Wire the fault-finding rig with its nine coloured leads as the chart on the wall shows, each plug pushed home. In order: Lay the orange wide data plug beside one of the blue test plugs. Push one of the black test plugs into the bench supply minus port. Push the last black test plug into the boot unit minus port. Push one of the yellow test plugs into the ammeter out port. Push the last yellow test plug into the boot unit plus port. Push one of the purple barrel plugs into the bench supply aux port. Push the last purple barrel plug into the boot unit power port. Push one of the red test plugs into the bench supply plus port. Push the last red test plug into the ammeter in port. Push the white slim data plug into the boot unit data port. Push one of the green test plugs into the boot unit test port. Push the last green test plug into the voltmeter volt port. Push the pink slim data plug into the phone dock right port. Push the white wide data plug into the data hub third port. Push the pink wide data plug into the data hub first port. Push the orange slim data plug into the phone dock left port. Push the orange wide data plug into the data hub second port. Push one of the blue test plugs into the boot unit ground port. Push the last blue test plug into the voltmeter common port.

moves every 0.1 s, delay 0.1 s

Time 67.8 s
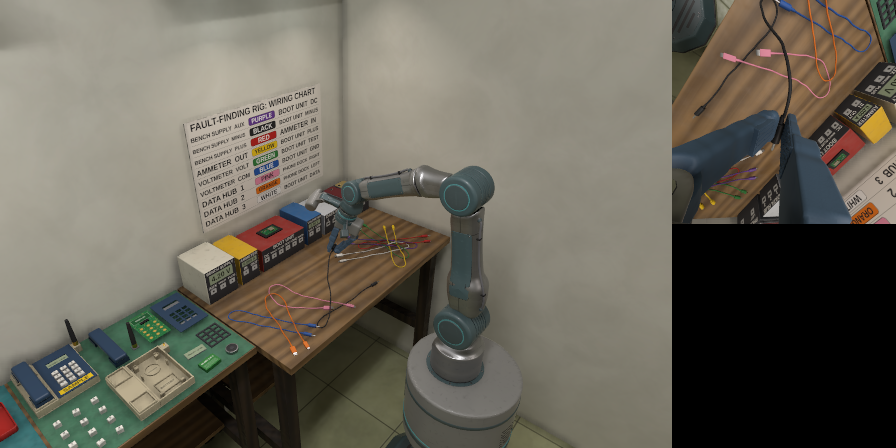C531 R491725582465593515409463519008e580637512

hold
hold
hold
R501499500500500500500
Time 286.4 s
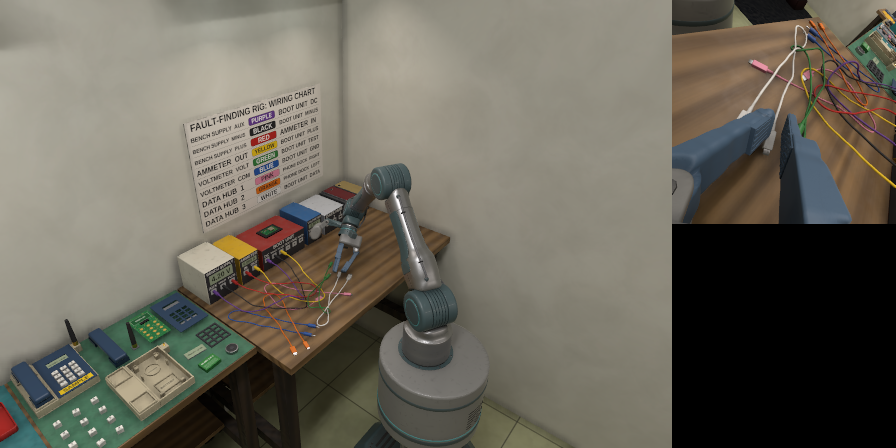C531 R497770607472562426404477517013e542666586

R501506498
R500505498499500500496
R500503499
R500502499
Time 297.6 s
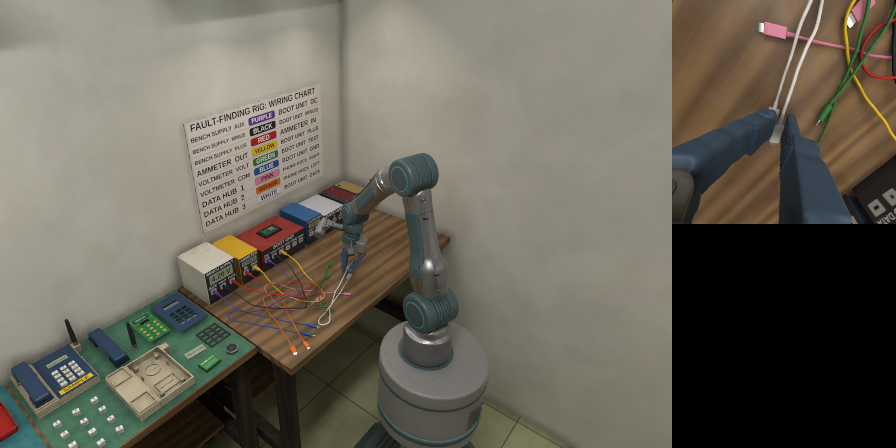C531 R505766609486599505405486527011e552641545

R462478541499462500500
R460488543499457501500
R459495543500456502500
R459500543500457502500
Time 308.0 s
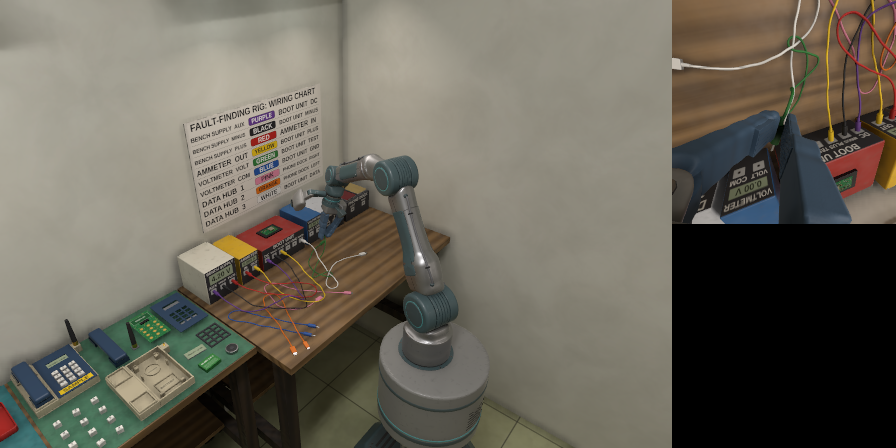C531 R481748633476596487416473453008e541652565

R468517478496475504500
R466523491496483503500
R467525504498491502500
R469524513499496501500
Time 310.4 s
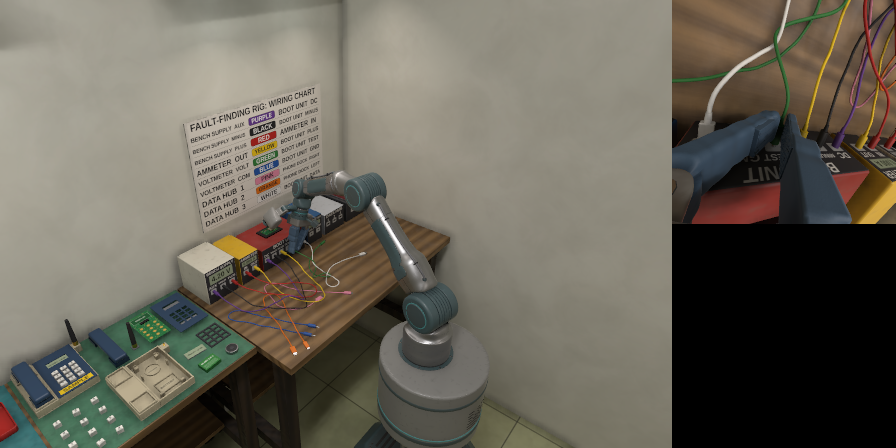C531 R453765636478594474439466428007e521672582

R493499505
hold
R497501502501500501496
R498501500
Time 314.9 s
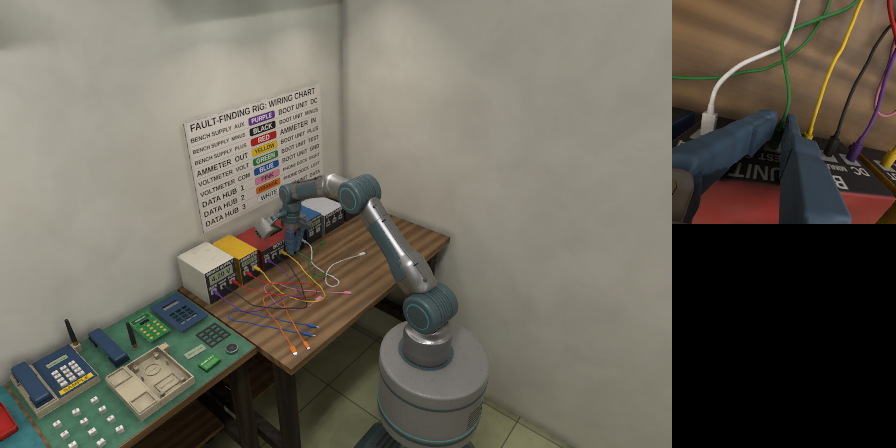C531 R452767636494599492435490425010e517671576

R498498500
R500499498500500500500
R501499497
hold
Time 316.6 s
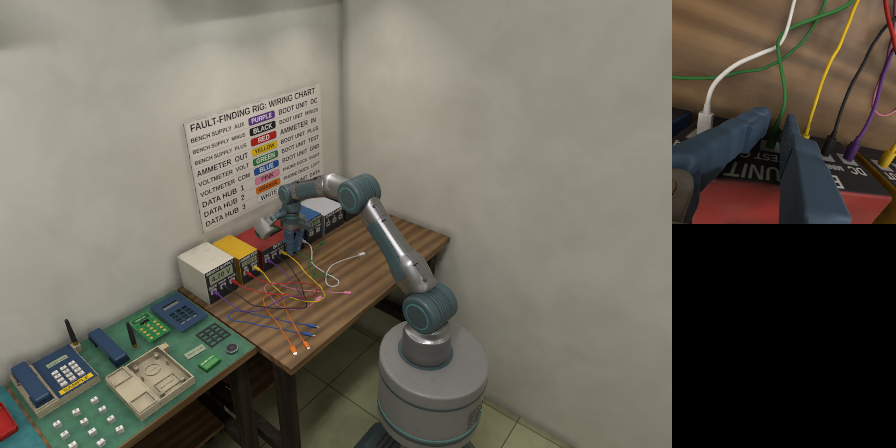C531 R452766636494599492435490425018e517670576

hold
R502485498500500500514
R505469499500503501500
R513458505499513503500
R521458514497524504500
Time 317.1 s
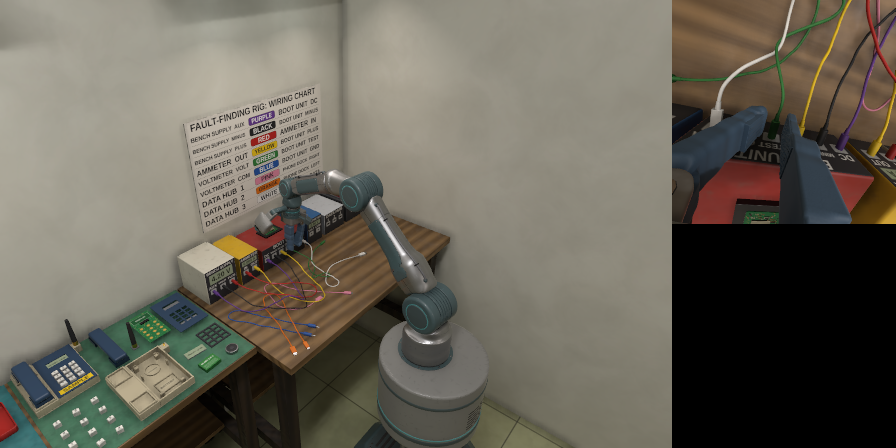C531 R453758636492599492432489428031e519668574

R526469525495533506500
R529483531495537508500
R531494534497539508500
R530499535499540509500
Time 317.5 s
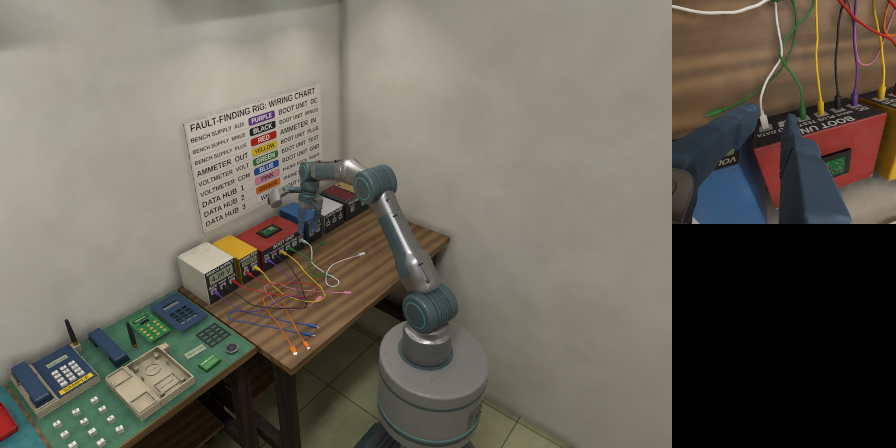C531 R466748649477597494406476476032e532662576

R529507534500540509500
R528516532501539509500
R522529524502533507500
R515539516503526505500
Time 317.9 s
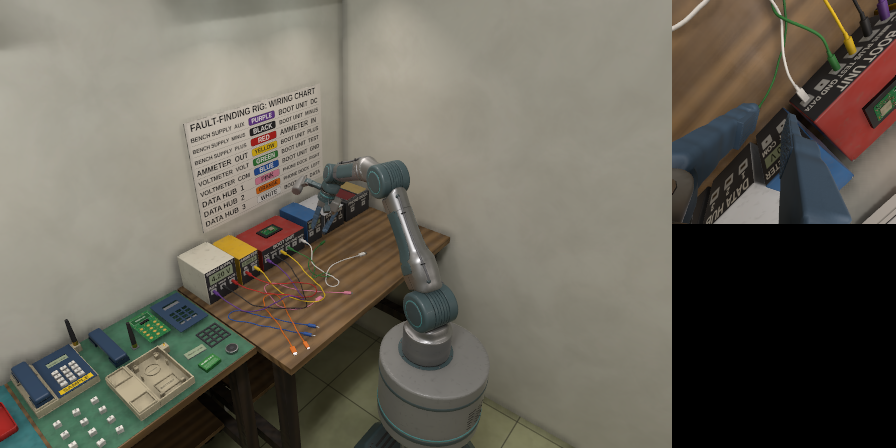C531 R476753661465593508410464525032e539659577

R507538508503515502500
R503528502502506500500
R501514499
hold
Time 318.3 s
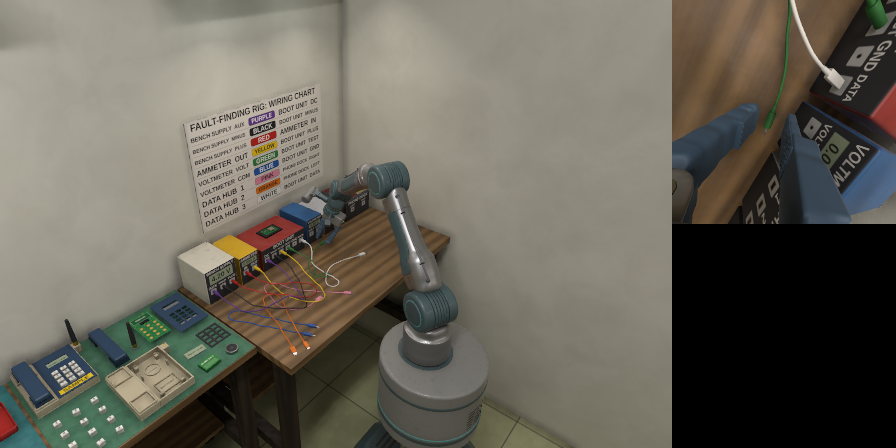C531 R479767665465592517417461541032e539661580

hold
hold
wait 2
R500504500500503500480
R500510501500506500500
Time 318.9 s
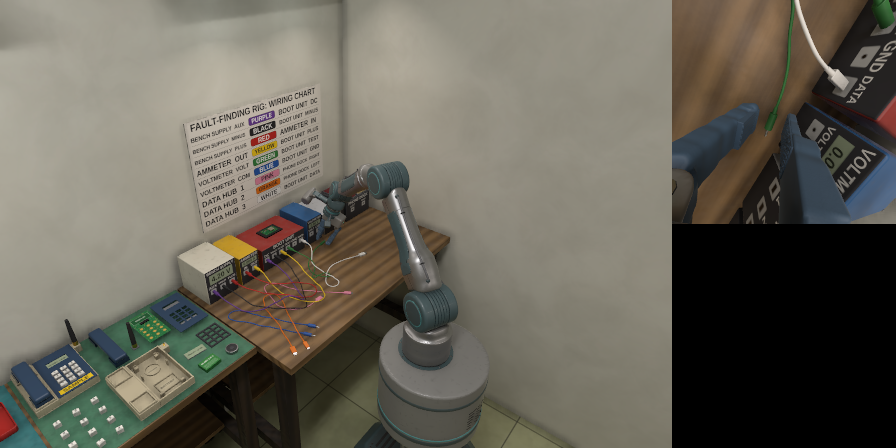C531 R479767665465592517417461541032e539662580

R500513501500506500500
R500511501
R500509499501502500500
R500508499
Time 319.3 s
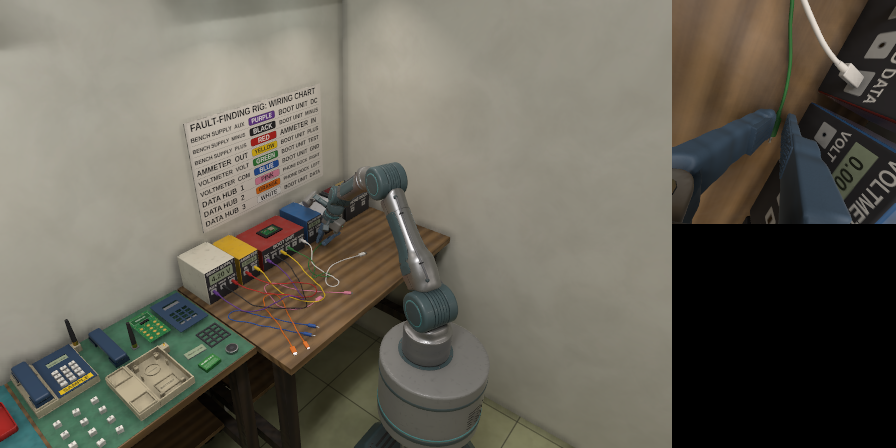C531 R479773666466592519420461546012e538663581

R500508498500500500500
R500508499
R500506499500500500496
hold
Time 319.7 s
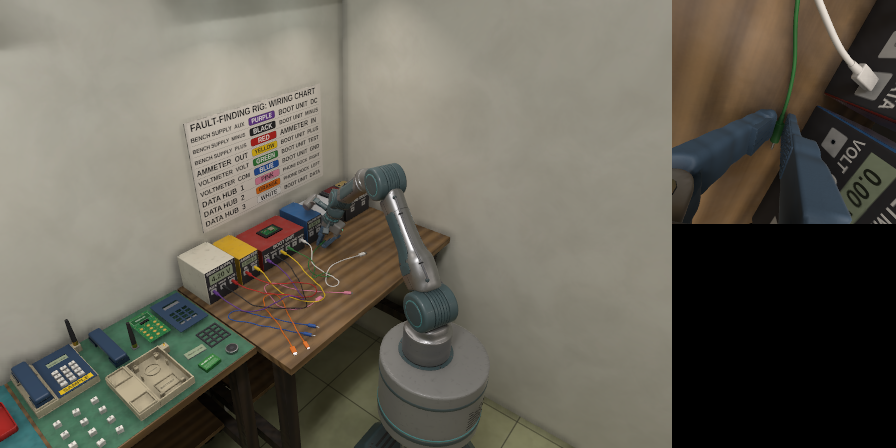C531 R479775666466592520421461547011e537664582

hold
R499506500500500501505
R499506500500500500506
hold
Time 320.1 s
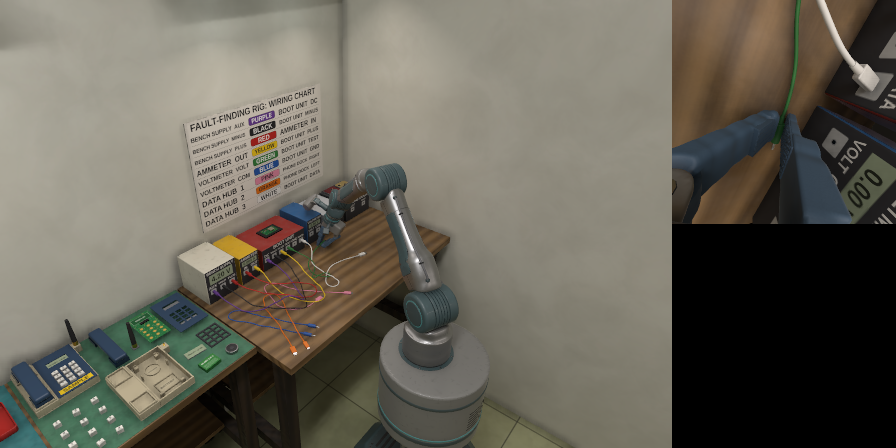C531 R479775666466592521421460547008e537664582

hold
hold
hold
hold
R502497498499498499500
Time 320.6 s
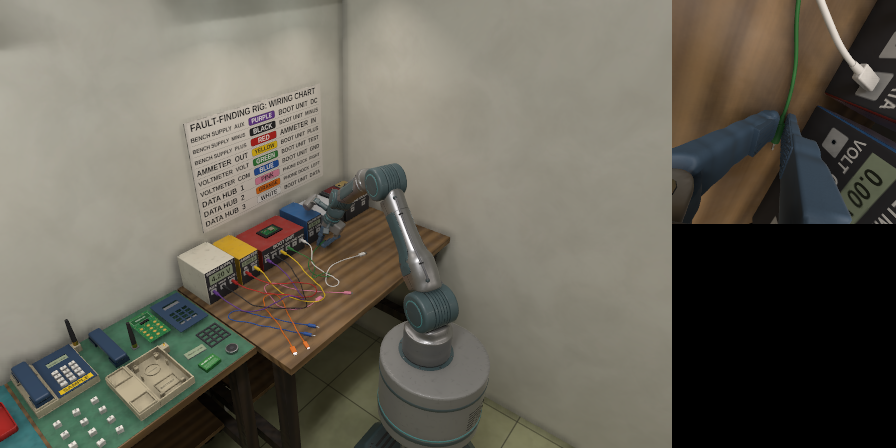C531 R479775666466592520421460546008e537664582

R506489495499495499500
R511477491499487498500
R515469486499478496500
R517469483498468495500
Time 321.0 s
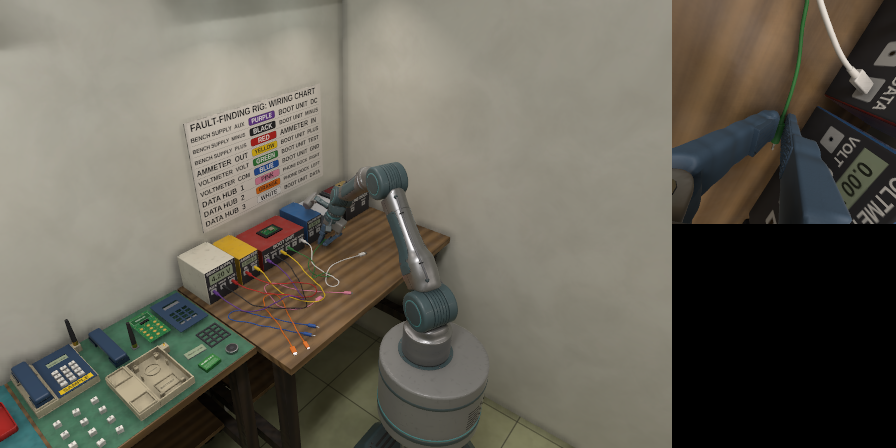C531 R482770664466593515414463536008e540661580

R516474481498461495500
R514479480499458496500
R510484481499457499500
R505488483499456501500
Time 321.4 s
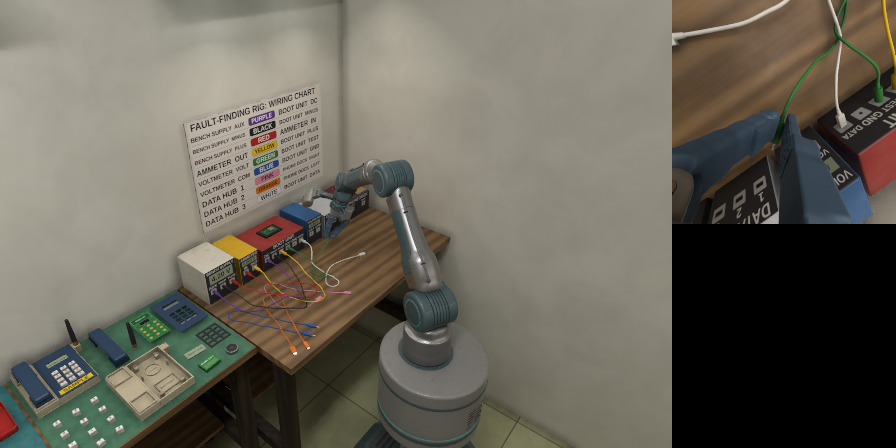C531 R489760656470595496406470483008e543660580

R499494488498457502500
R488502497498463502500
R478510507498471502500
R475515513498482501500
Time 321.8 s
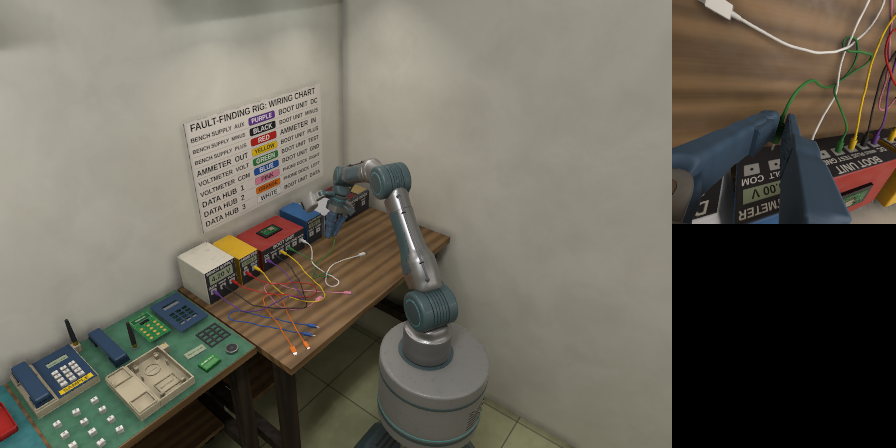C531 R487759653474594480428467439008e540665585

R478515515
R487508509
R496501502501500500500
hold
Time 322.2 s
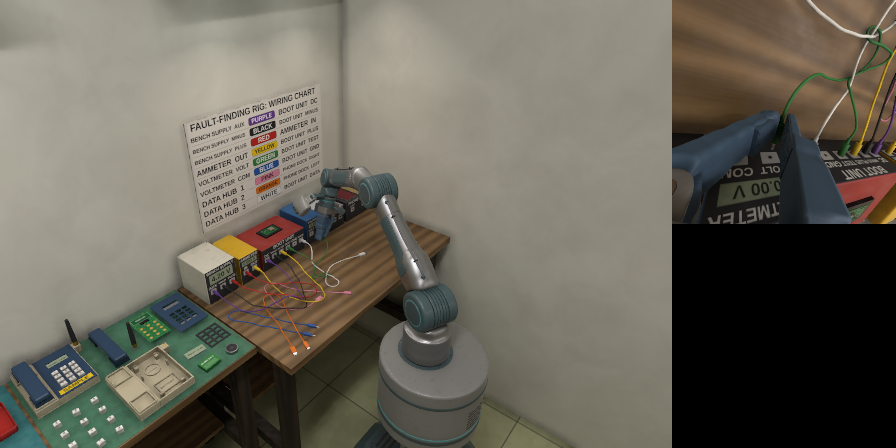C531 R478765659478594473439465429008e533678594

hold
hold
R499499500
R497498501501500501500
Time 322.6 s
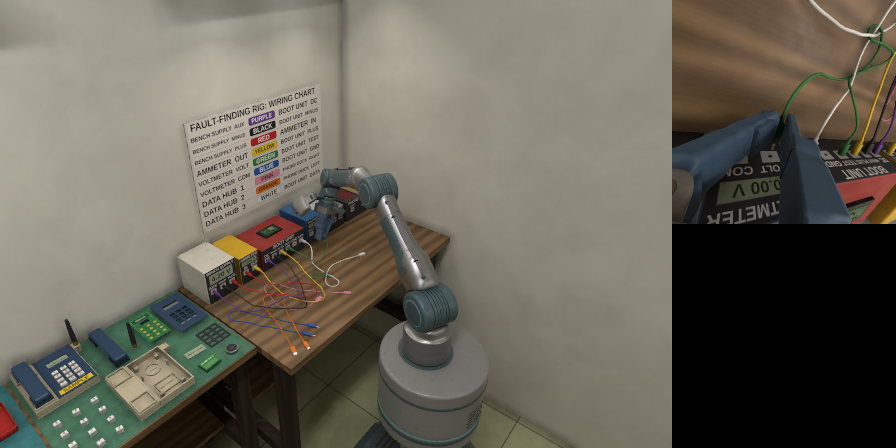C531 R478765659478594474439466429008e533678594

R496498501
R496498501
R496499502
R496499503500500500492
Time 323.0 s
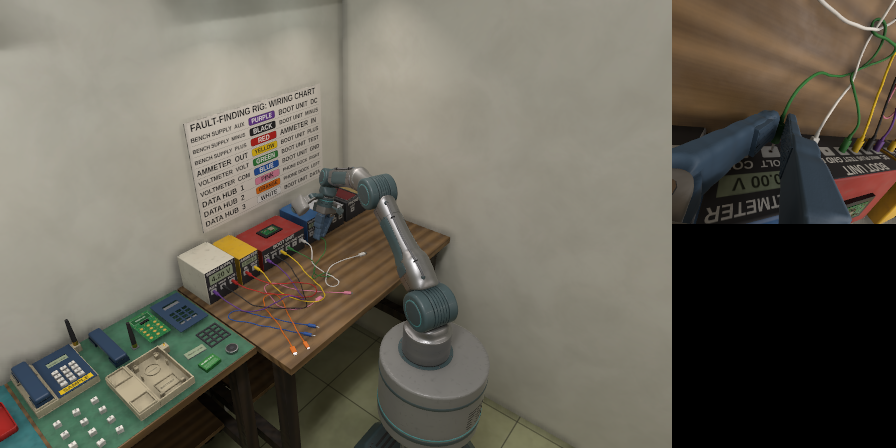C531 R477764660477594475439466429008e532678594

R496498503
R496498502
R496498502
R495499503500500500497
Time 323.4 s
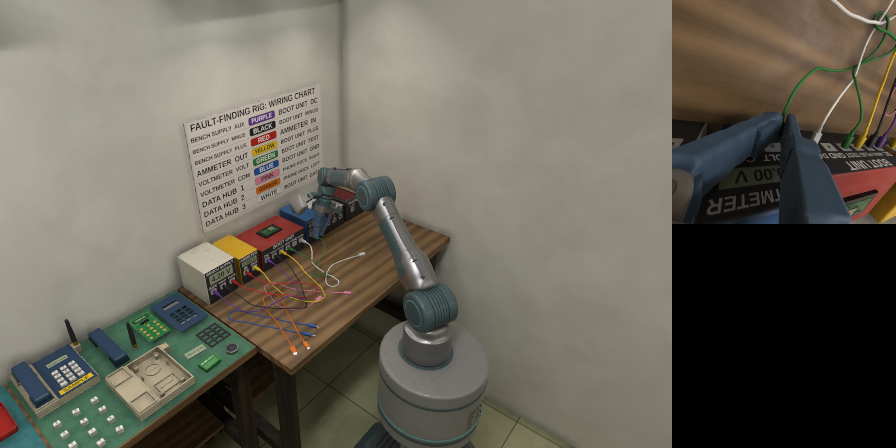C531 R475764661477594475439466429000e531681595

R495500503500500500506
R501498498
hold
hold
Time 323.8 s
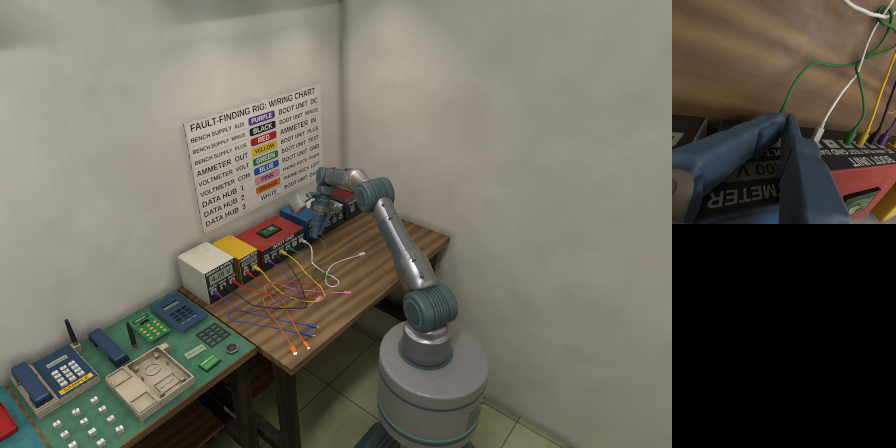C531 R475764662477594475439466429002e531682596

hold
hold
R500498498500500500517
R501498497
hold
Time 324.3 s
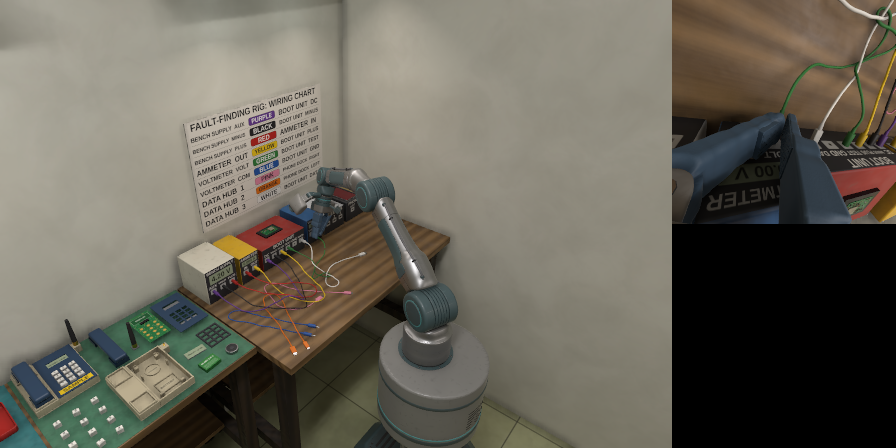C531 R474764662477594474439466429006e531682596

hold
R500499498
hold
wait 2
R501502498508500497500
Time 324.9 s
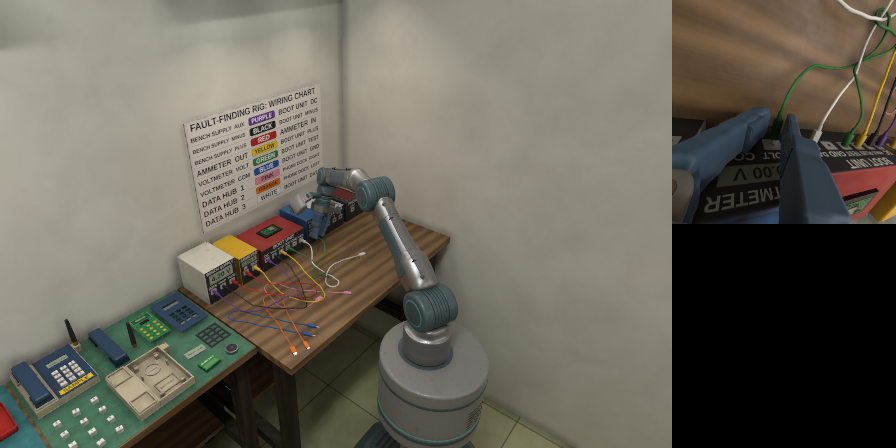C531 R475764661477594474439466429019e531681596

R502505497515501495500
R501504496517501494500
R502504498515501495496
R501502499510500497500
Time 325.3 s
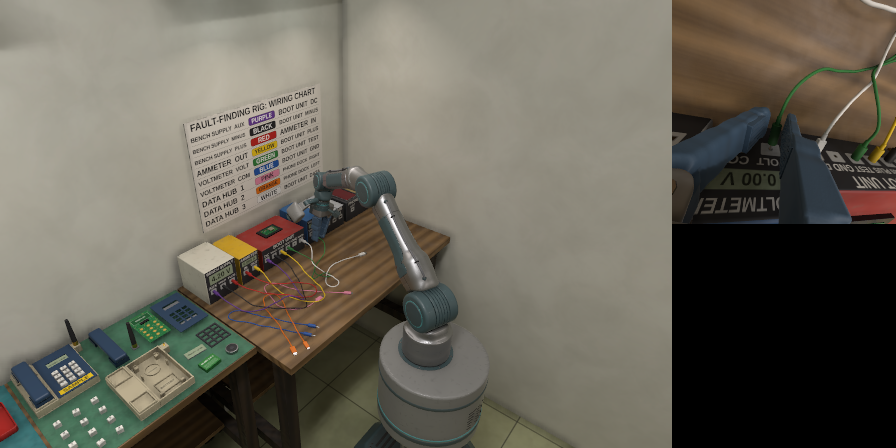C531 R475767661484598493436484425019e530673589

R502500500
R501499500501500499506
hold
R500498498500500500500
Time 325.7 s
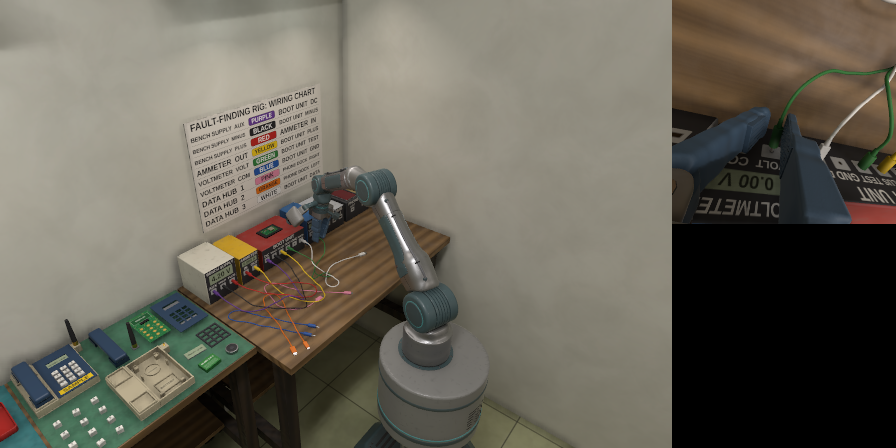C531 R476767661486599499436490424018e530670585

R501498498500500501490
R501498499500500500485
hold
R500499498500500500500
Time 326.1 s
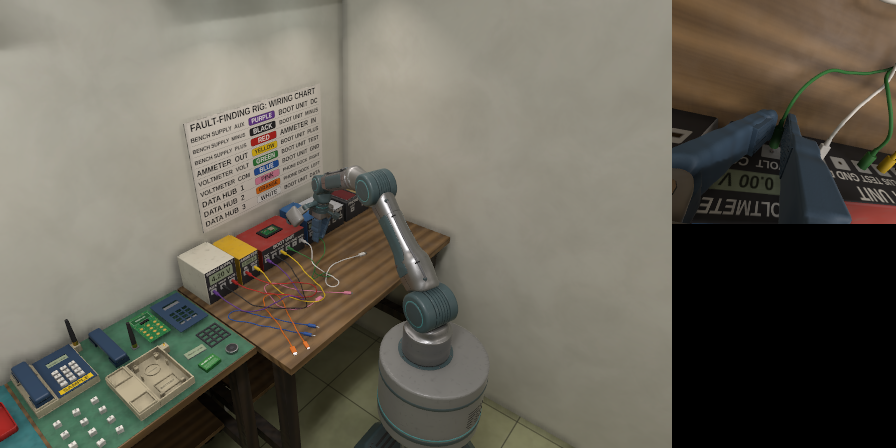C531 R476767661486599499436490424010e530670585

hold
hold
R499498498499500499500
R499497498497500496500
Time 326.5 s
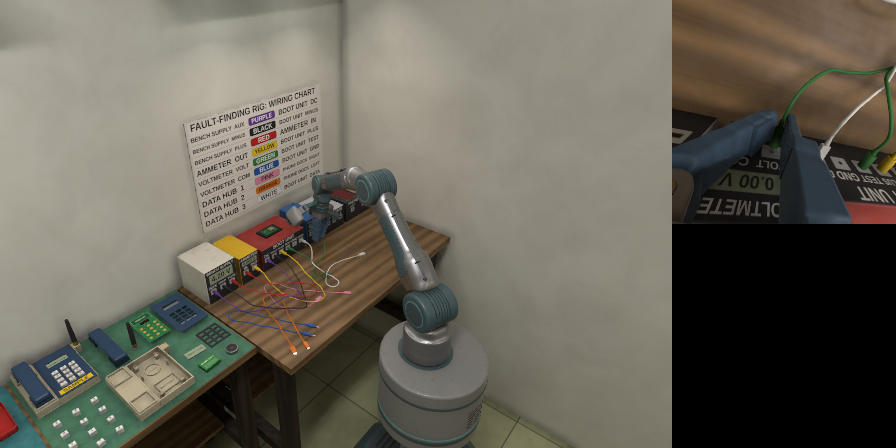C531 R476767661486599498436490424010e530671586

R499497499495500495500
R498497500496499495500
R497497501497499496500
R495498501
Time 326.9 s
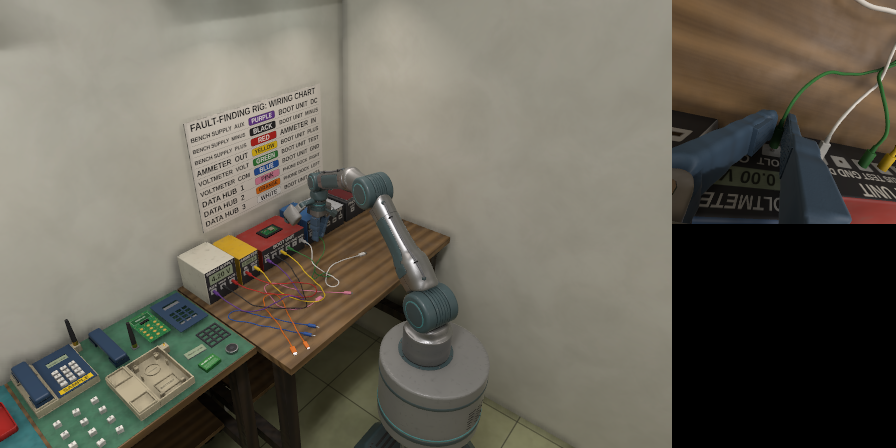C531 R476766661493599492435490425010e527675589

R494499503
R493499503
R493499504
hold
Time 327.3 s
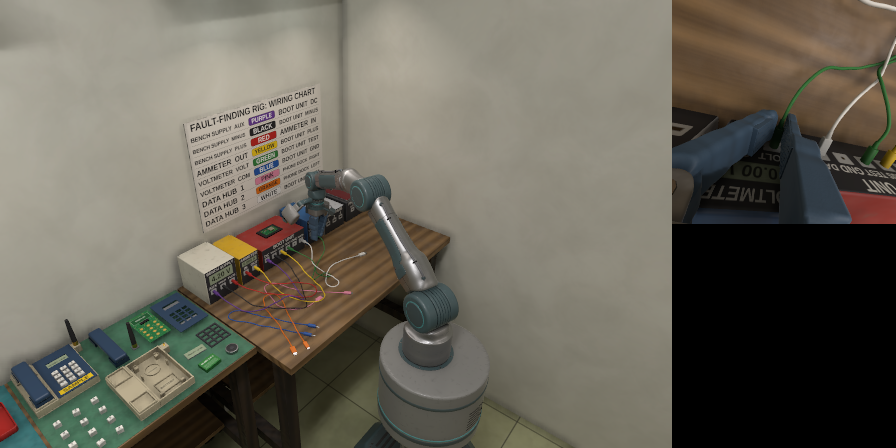C531 R474766662494599492435490425010e526678590

hold
R498499500
R500499498500500500500
hold
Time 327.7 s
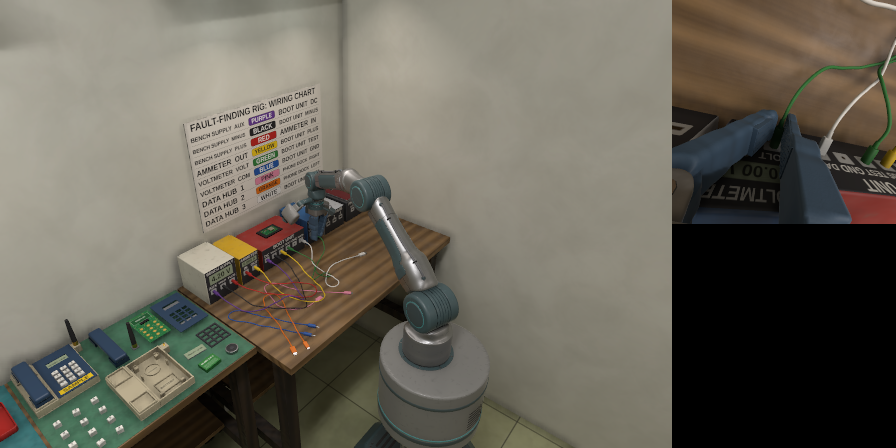C531 R474766662494599492435490425010e526677590

hold
R500498498
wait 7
R500499498500500500515
R500499498500500500508
R499499497
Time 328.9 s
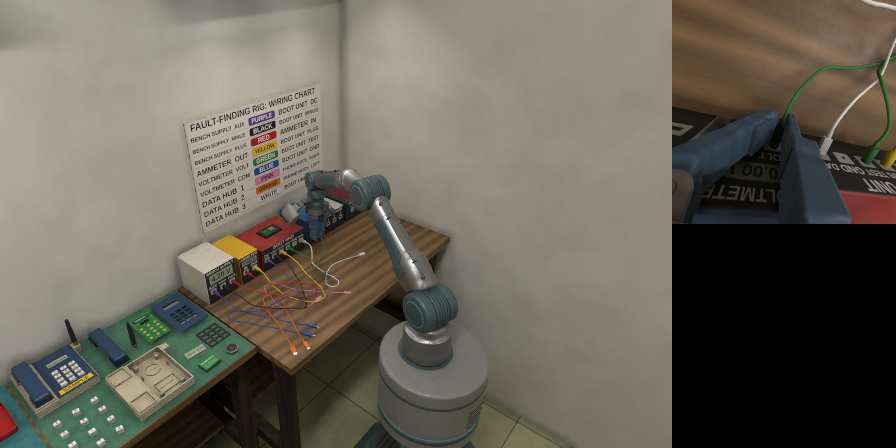C531 R474766662494599492435490425010e526677590

hold
R500498498
hold
hold
hold
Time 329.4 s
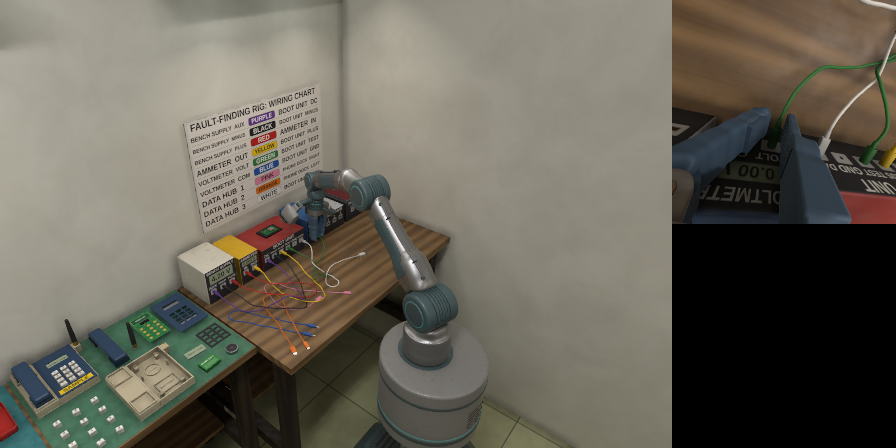C531 R474766662494599492435490425018e526677589

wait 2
R501483497501500500512
R504467493
R508456477500498501500
R511458461498495501500
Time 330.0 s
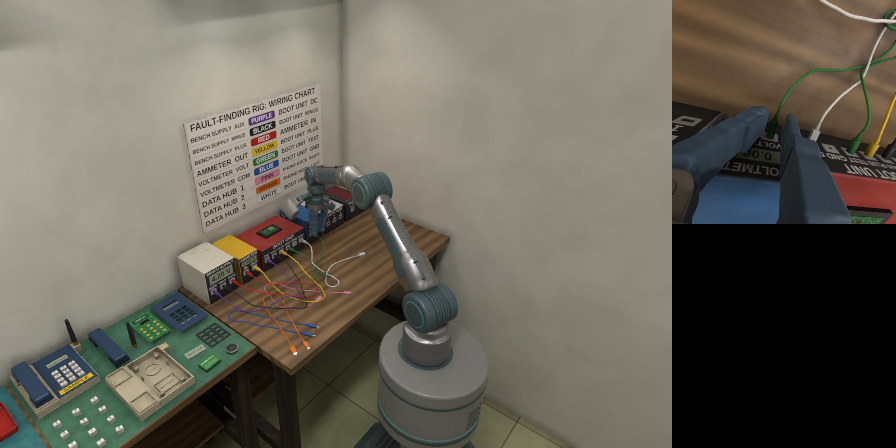C531 R475758660494600492435490425029e527674587

R513469445497492502500
R515483435497490502500
R515492430496488502500
R515495430496488502500
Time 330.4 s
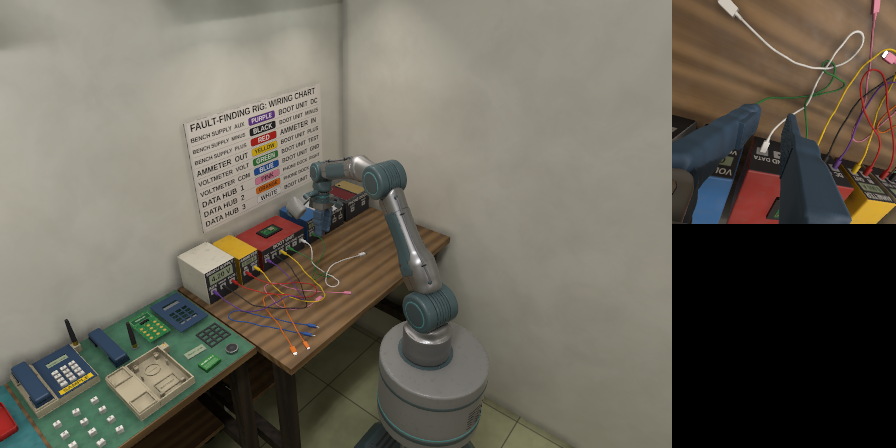C531 R482747632492599488447485416030e537653566

R516497430495488502500
R516496429495488502500
R516495430495488501500
R516495430495488501500
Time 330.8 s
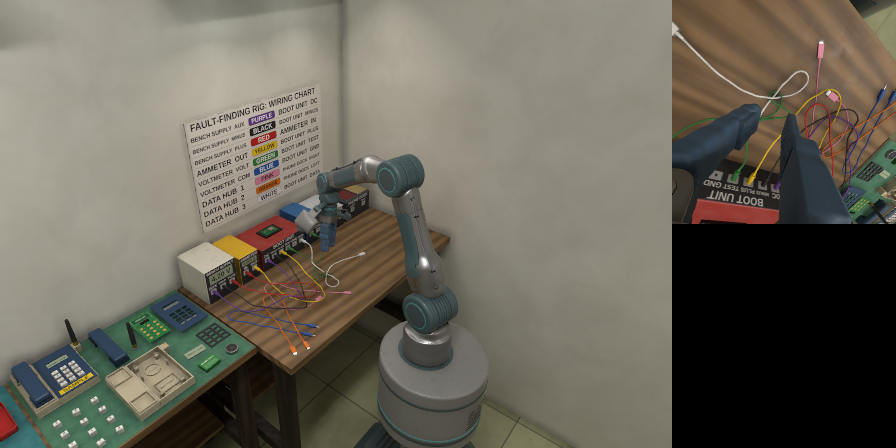C531 R489746603492598481463479409030e547643548

R516494430495490501500
R515493432496493501500
R513494442498496500500
R510495455
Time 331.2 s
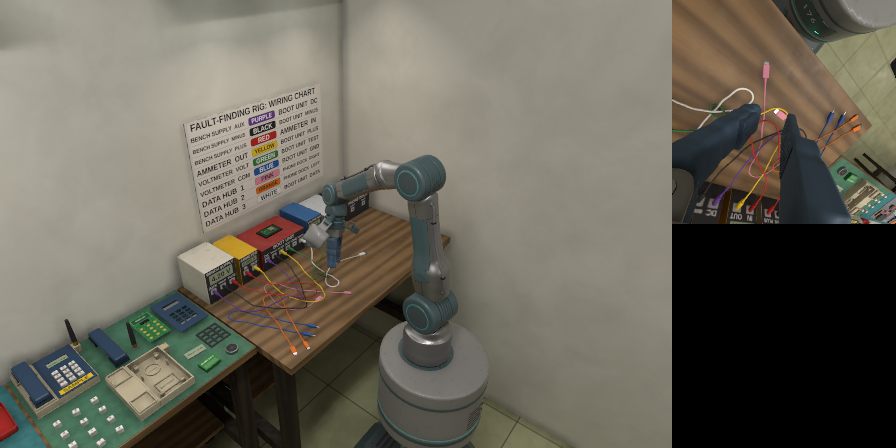C531 R494744578492597477473475407030e555639535

R506497475
R502498491498500500500
hold
hold
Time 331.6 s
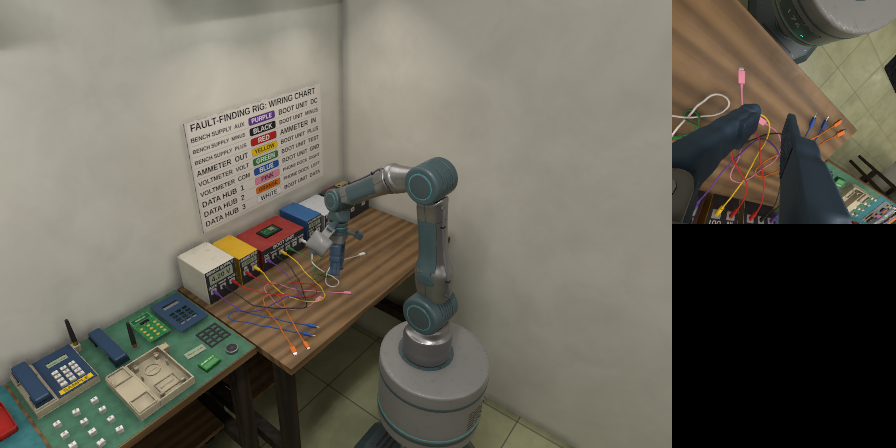C531 R496743570493597476474475407030e561637527

hold
hold
B502496500
B506486500
B512472500
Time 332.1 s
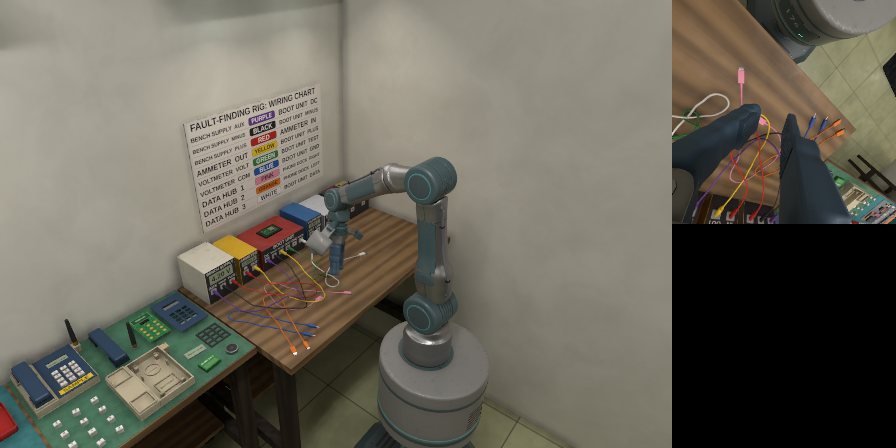C531 R496743570493597475474474407030e561637530

B517459500
B520451500
B521449500
B520451500
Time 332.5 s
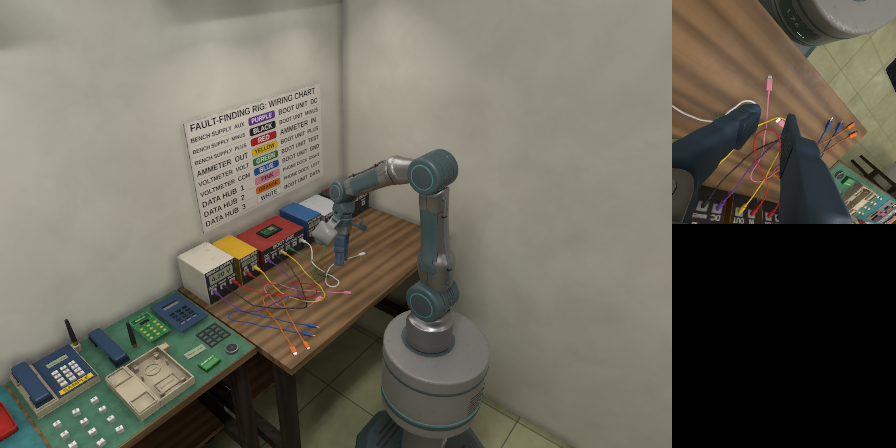C531 R502743589493597475474474407030e567637550

B517459500
B512471500
B506486500
R500499497
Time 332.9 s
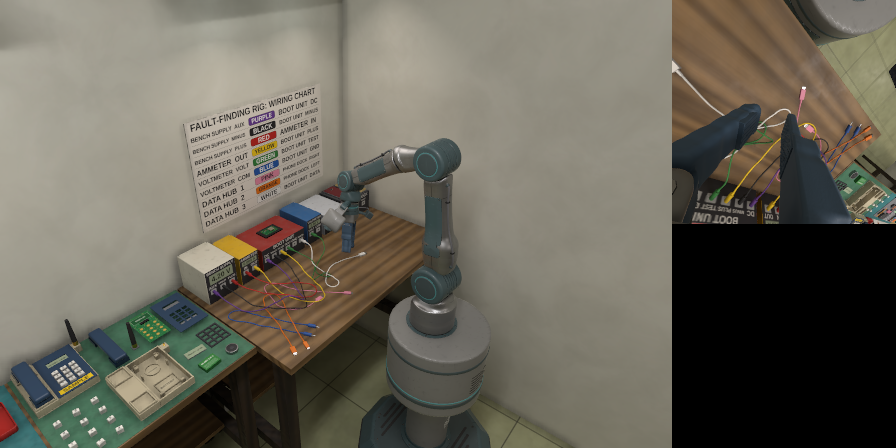C531 R507743605493596475474474407030e572637563

hold
hold
hold
hold
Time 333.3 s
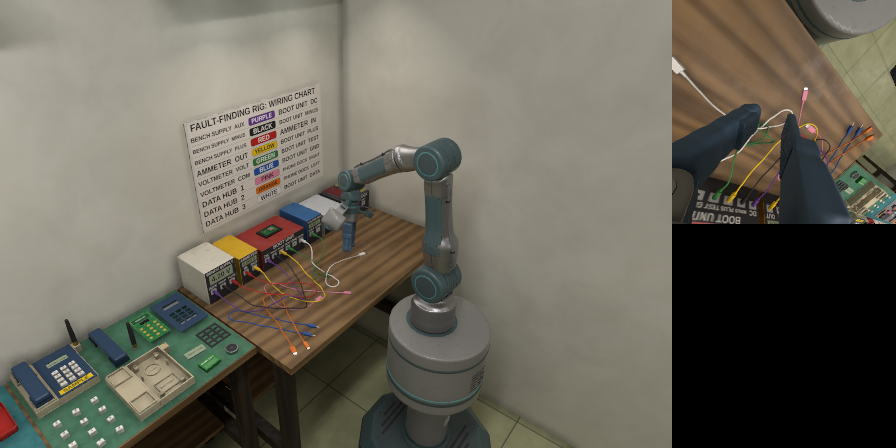C531 R507743605493597475474474407030e572637563

hold
R500499489500500500505
R500502477499499500500
R500515464497497501500
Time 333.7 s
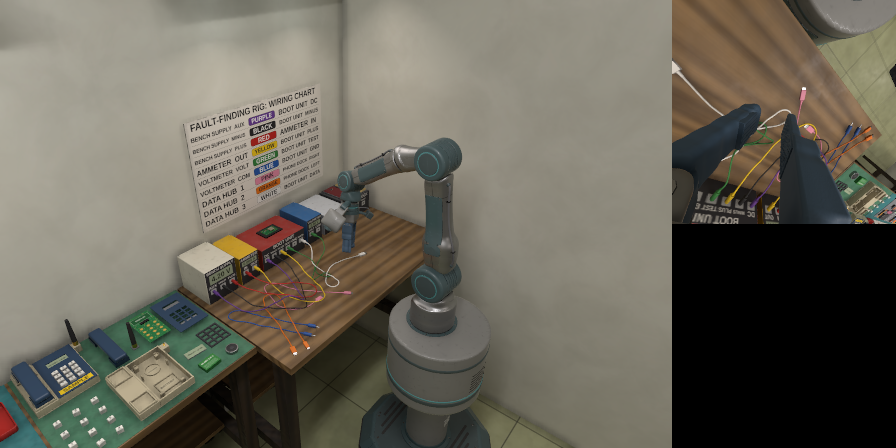C531 R507744602493597475474474407030e572637562

R500530457494494502500
R500540458492493502505
R500542464493494502505
R500537476495497501497
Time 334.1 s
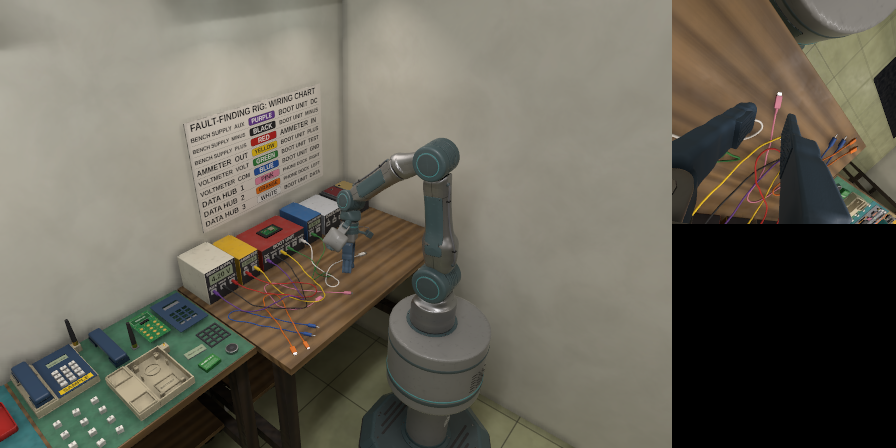C531 R507760584494594465483465408035e568638564

R501528488
R501515496499499501500
R501504499
hold
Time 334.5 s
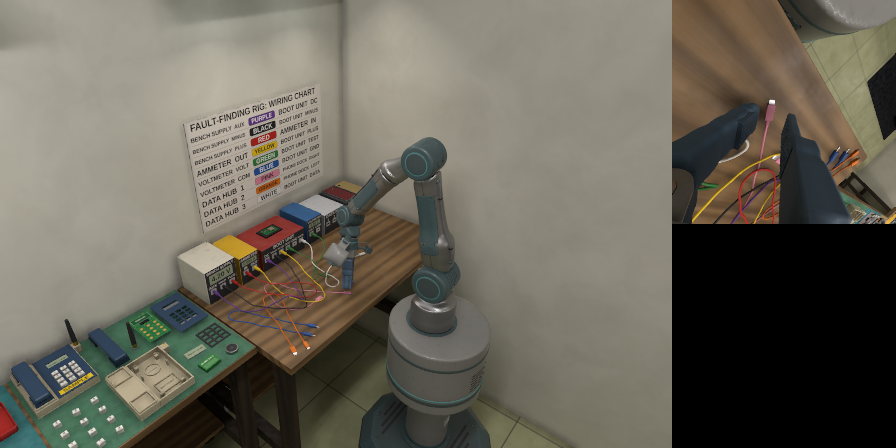C531 R507767581494593463485463408032e563639567

R501499500
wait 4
R501500501
hold
hold
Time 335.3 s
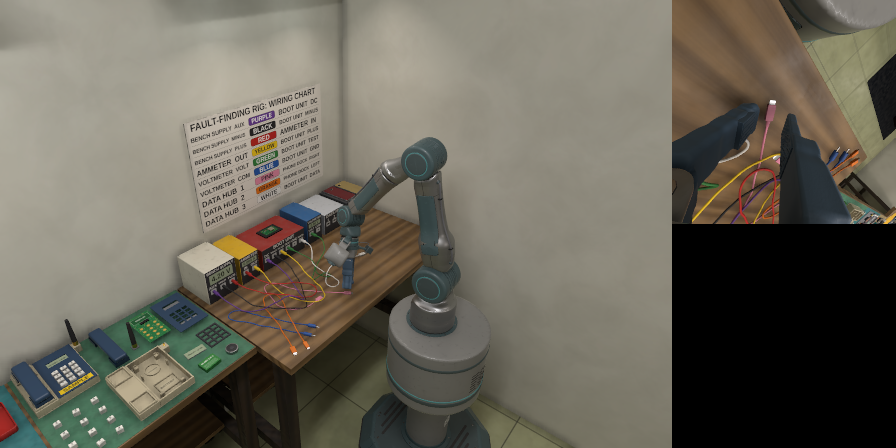C531 R507768581494593463485463408032e563639568

hold
R502504500500495500481
R503510501500490500500
R502513502500491500500
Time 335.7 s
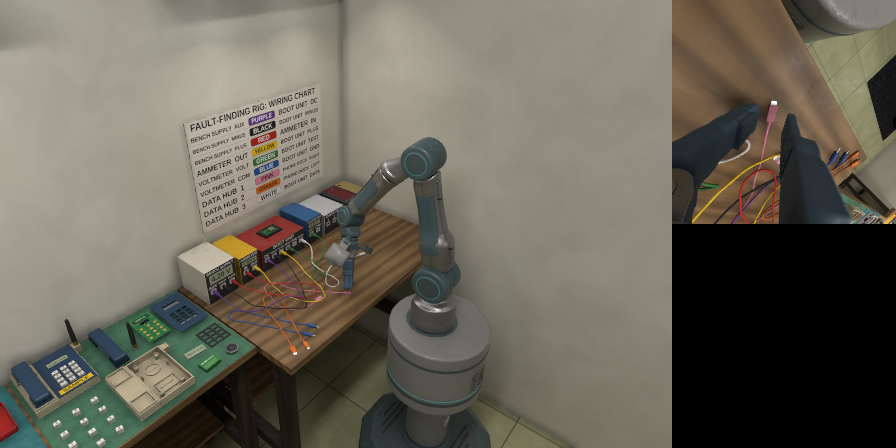C531 R507768582495593463487463408032e562639568

R502512501500494500500
R502510500
R501508500
R501506499
